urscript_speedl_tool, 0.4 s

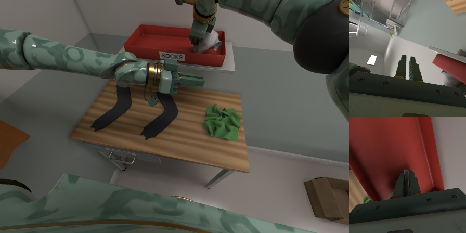R 81 253 563, -5 83 55, 27 -52 81, 11. L 74 265 323, 97 22 7, -11 17 98, 9. Base. Head 11 54. Camera 1434, 0 81 58, 100 0 0

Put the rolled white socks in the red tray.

speedl(in_tool([-0.003, -0.015, 0.021, -0.06, 0.01, 0.00]), a=5) # right
rq_move(236) # right
speedl(in_tool([0.000, 0.000, 0.000, 0.00, 0.00, 0.00]), a=5) # left
rq_move(233) # left
set_base([0.000, 0.000, 0.000])
set_head([0.00, 0.00])
